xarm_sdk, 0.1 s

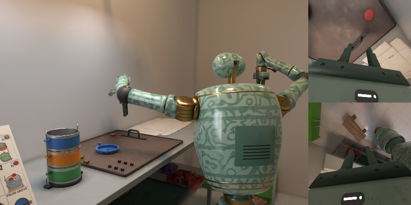R 464 -354 308, -1 0 -100, -100 -1 1, 36. L 547 497 157, -1 -6 -100, 98 -20 1, 44. Base. Camera -1084 580 462, 98 -16 -14, -16 -99 1
right.set_servo_cartesian([463.9, -354.4, 307.7, 179.6, -0.1, -89.7])
right.set_gripper_position(276)
left.set_servo_cartesian([546.8, 497.5, 157.3, 179.6, 3.7, 78.3])
left.set_gripper_position(339)
base.move(0.0, 0.0, 0.0)

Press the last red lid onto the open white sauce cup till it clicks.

right.set_servo_cartesian([463.9, -354.5, 307.6, 179.6, -0.1, -89.7])
left.set_servo_cartesian([552.6, 513.4, 135.7, 179.4, 2.6, 93.3])
base.move(-0.1, 0.1, 0.0)
